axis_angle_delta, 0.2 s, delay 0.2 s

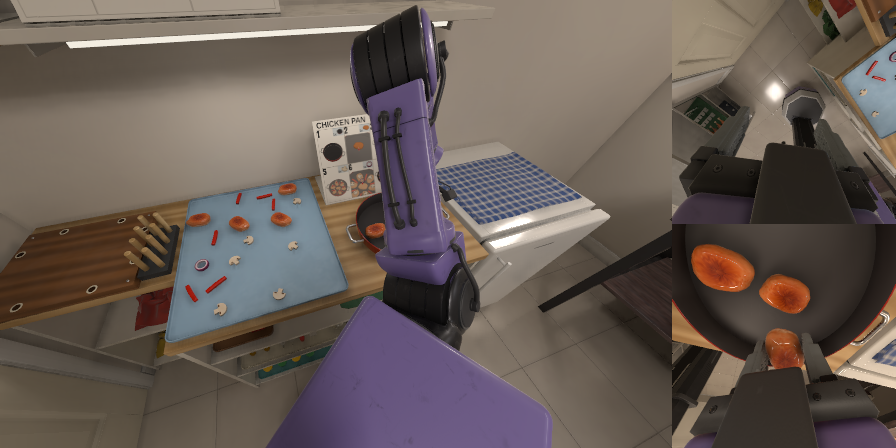R 172 -598 92, -17 2 -99, -8 -100 0, 49. L 493 316 407, 0 0 -100, 0 -100 0, 94. Base. Head -54 49. Camera 94 -64 612, 39 -54 -75, -81 -58 0

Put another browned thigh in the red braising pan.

right position: 0.3 0.1 0.0; rotation: -0.47 0.88 0.00 0.5; gripper: 4.4
left position: -0.1 0.3 -0.1; rotation: -0.99 0.10 0.07 0.1
base: -0.4 0.0 -1.6
